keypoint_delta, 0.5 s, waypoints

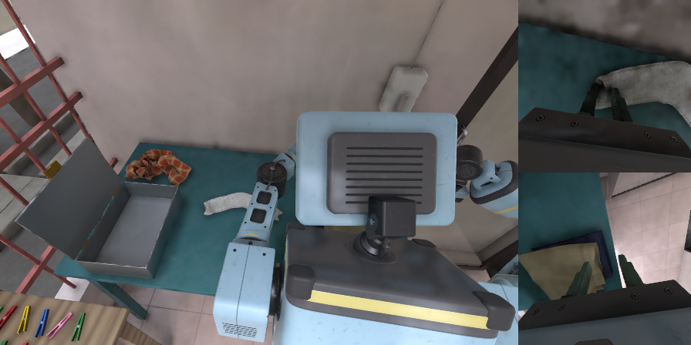R 537 666 463, 0 100 1, 99 0 -13, 49. L 289 834 792, 7 97 23, 99 -4 -15, 24. Base. Camera 1569, 1 74 68, 100 -2 0

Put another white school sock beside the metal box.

R500500500 L506501499491501501520501497 B500500500
